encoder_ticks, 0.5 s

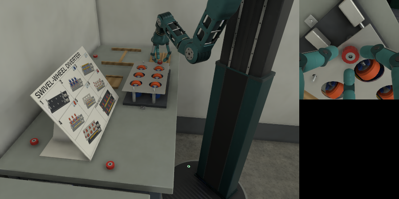R joints 98 16 98 -11 -76 -165, -6 -442 113, 0 0 -100, 42 91 0, 38, tips 0 -27 153, 24 14 153, -23 13 153. Torso joints 811. Base. Camera 805 467 632, -53 -65 -55, -78 63 1
3168,2233,3166,1925,1184,174,38,0,-27,153,24,14,153,-23,13,153,811,0,0,2048

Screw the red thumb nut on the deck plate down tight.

3170,2222,3148,1930,1214,173,38,0,-27,152,24,14,152,-24,13,153,811,0,0,2048
